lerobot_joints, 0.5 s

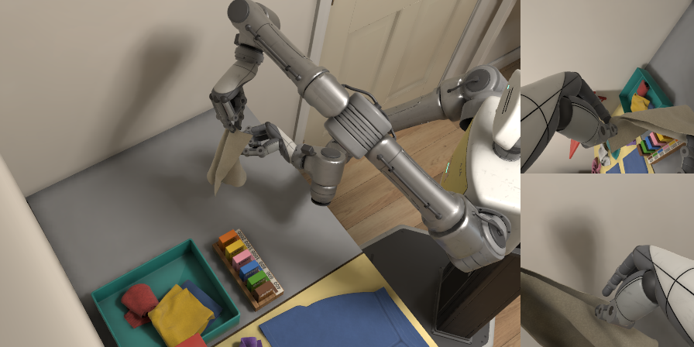R joints 49 3 -52 102 -36 -100 146, 665 67 211, 88 42 -21, 43 -90 -1, 7, tips 16 34 134, 17 67 135, 7 48 80, -11 44 71. L joints 128 22 -119 43 -83 115 -115, 664 117 360, -36 41 -84, -60 -79 -12, 0, tips 18 -45 133, 18 -58 134, 7 -49 67, -11 -46 60. Torso joints 577. Base. Camera 452 919 1504, 9 -52 -85, -96 -26 6
{"right_j1.pos": 49.5, "right_j2.pos": 2.8, "right_j3.pos": -52.5, "right_j4.pos": 102.4, "right_j5.pos": -36.5, "right_j6.pos": -100.3, "right_j7.pos": 145.9, "right_grip.pos": 7, "right_thumb_x.pos": 15.8, "right_thumb_y.pos": 33.9, "right_thumb_z.pos": 134.2, "right_index_x.pos": 16.8, "right_index_y.pos": 66.9, "right_index_z.pos": 135.1, "right_middle_x.pos": 6.9, "right_middle_y.pos": 47.5, "right_middle_z.pos": 80.0, "right_ring_x.pos": -10.6, "right_ring_y.pos": 43.6, "right_ring_z.pos": 71.4, "left_j1.pos": 128.3, "left_j2.pos": 22.0, "left_j3.pos": -119.3, "left_j4.pos": 43.0, "left_j5.pos": -82.9, "left_j6.pos": 115.3, "left_j7.pos": -114.9, "left_grip.pos": 0, "left_thumb_x.pos": 17.7, "left_thumb_y.pos": -45.1, "left_thumb_z.pos": 133.3, "left_index_x.pos": 17.7, "left_index_y.pos": -58.4, "left_index_z.pos": 134.4, "left_middle_x.pos": 7.3, "left_middle_y.pos": -49.0, "left_middle_z.pos": 67.4, "left_ring_x.pos": -10.9, "left_ring_y.pos": -46.2, "left_ring_z.pos": 60.2, "t1.pos": 577.1, "forward.pos": 0.0, "left.pos": 0.0, "turn_left.pos": 0.0}

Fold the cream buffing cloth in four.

{"right_j1.pos": 49.6, "right_j2.pos": 2.6, "right_j3.pos": -52.2, "right_j4.pos": 102.1, "right_j5.pos": -36.5, "right_j6.pos": -100.2, "right_j7.pos": 145.6, "right_grip.pos": 7, "right_thumb_x.pos": 15.7, "right_thumb_y.pos": 33.6, "right_thumb_z.pos": 134.2, "right_index_x.pos": 16.6, "right_index_y.pos": 67.5, "right_index_z.pos": 135.1, "right_middle_x.pos": 6.6, "right_middle_y.pos": 47.4, "right_middle_z.pos": 79.3, "right_ring_x.pos": -10.6, "right_ring_y.pos": 43.6, "right_ring_z.pos": 71.6, "left_j1.pos": 128.3, "left_j2.pos": 22.0, "left_j3.pos": -119.3, "left_j4.pos": 43.0, "left_j5.pos": -82.9, "left_j6.pos": 115.3, "left_j7.pos": -114.9, "left_grip.pos": 0, "left_thumb_x.pos": 18.7, "left_thumb_y.pos": -58.1, "left_thumb_z.pos": 128.3, "left_index_x.pos": 20.0, "left_index_y.pos": -44.4, "left_index_z.pos": 128.6, "left_middle_x.pos": 7.2, "left_middle_y.pos": -49.1, "left_middle_z.pos": 67.4, "left_ring_x.pos": -10.9, "left_ring_y.pos": -45.7, "left_ring_z.pos": 60.4, "t1.pos": 577.1, "forward.pos": 0.0, "left.pos": 0.0, "turn_left.pos": 0.0}
